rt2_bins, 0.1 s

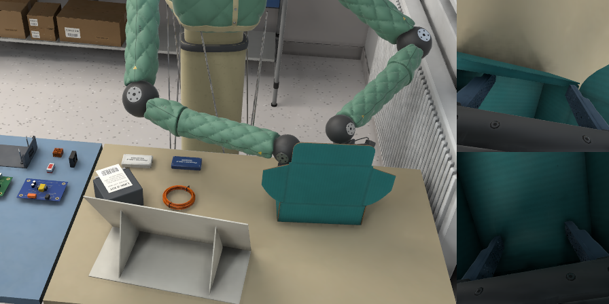R 746 204 867, 2 22 -97, 100 -8 1, 89. L 776 382 919, 45 27 -85, 89 -5 45, 101. Base. Camera 2065 -173 2147, -77 9 -63, 9 100 4

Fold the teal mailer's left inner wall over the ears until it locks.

0 128 128 128 128 128 128 47 128 129 125 128 128 128 24 128 128 128
